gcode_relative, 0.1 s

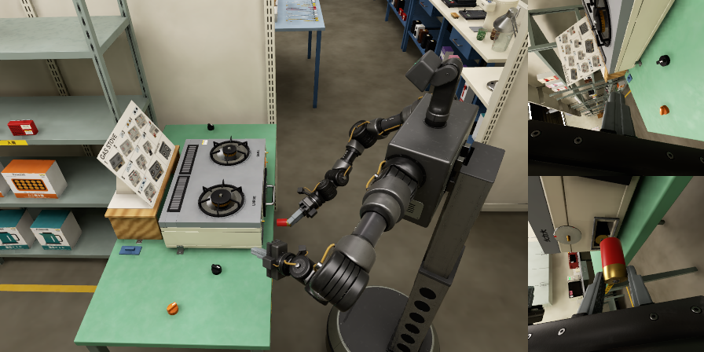R 461 169 914, 32 87 -38, 13 -44 -89, 32. L 396 498 1118, 94 -10 -33, -26 43 -86, 0. Base. Camera -103 1110 2120, 45 -61 -65, -82 -57 -4

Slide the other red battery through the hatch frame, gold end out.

T1 G91 G1 X1.3 Y8.6 Z-1.8 A-0.2 B-1.6 C0.5 S0.4
